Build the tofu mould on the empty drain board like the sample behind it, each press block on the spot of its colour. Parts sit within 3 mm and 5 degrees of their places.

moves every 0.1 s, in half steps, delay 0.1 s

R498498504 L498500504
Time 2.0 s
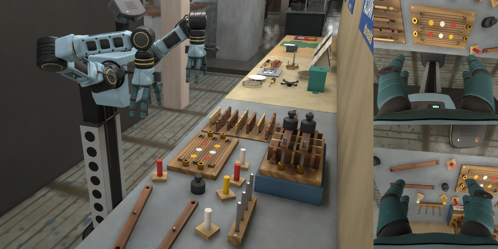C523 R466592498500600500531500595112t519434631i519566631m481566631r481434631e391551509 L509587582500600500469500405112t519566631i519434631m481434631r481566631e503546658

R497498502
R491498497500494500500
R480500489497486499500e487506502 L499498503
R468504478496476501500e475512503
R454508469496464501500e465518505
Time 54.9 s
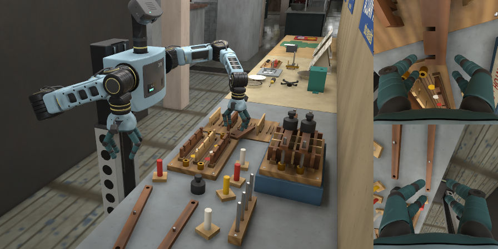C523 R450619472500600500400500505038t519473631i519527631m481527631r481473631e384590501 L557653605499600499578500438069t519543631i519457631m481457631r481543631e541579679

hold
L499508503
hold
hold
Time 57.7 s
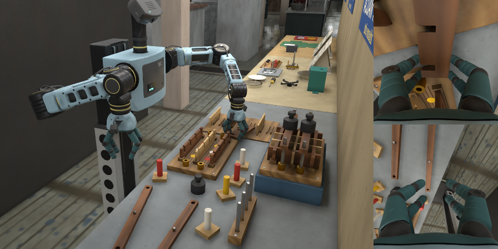C523 R450619472500600500400500505038t519473631i519527631m481527631r481473631e384590501 L557666605499600498579500438049t519531630i519466631m481465630r481531631e542584676

L498426501t500483496i500530491m500530492r500473492
L496396500i500529492m500529493r500474492
L493374499497502499500t500484496m500528493
L491360493497506499500t500484497i500528493r500475493e488442512
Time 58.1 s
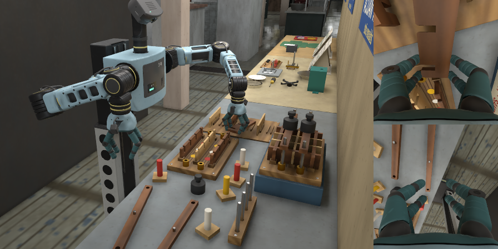C523 R450619472500600500400500505038t519473631i519527631m481527631r481473631e384590501 L557656605500600498579499438050t519532630i519466631m481465630r481531631e542580678

L484354487496508500500i500529492
L476354480495514498500
L466356471493518499500m500527493
L453368457488526497500
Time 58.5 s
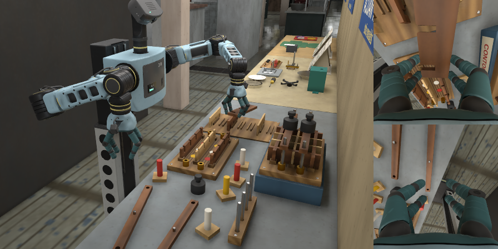C523 R450619472500600500400500505038t519473631i519527631m481527631r481473631e384590501 L555633603500600496576497436050t519532630i519466631m481465631r481531631e540571680

L442382444485532495500
L431406434482538494500
L423430426482542493500
L418458424479546491500e501478461
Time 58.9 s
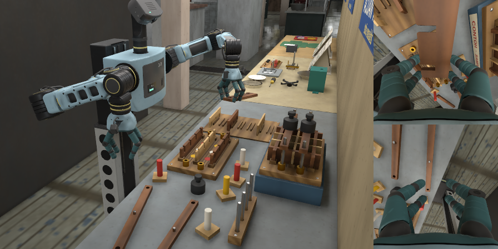C523 R450619472500600500400500505038t519473631i519527631m481527631r481473631e384590501 L547614595502599488565490425050t519532630i519466631m481465630r481531631e538564677

L417478422478546490500
L417492422477546488500
L417498422477544486500
L420504423479544485500
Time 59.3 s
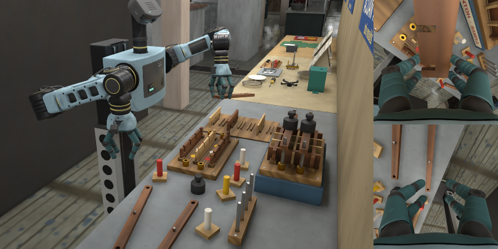C523 R450619472500600500400500505038t519473631i519527631m481527631r481473631e384590501 L536609583503598479547480414050t519532630i519466631m481465630r481531631e539561670

L421510427479540485500
L432520437481536486500
L444528450485528489500
L463530468490520491500
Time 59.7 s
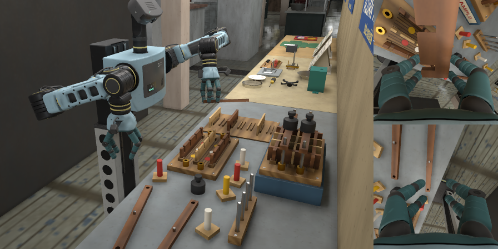C523 R450619472500600500400500505038t519473631i519527631m481527631r481473631e384590501 L522610569504594466521466408050t519532630i519466631m481465630r481531631e539561662

L478528483
L491520493
L496510500497502499500
hold
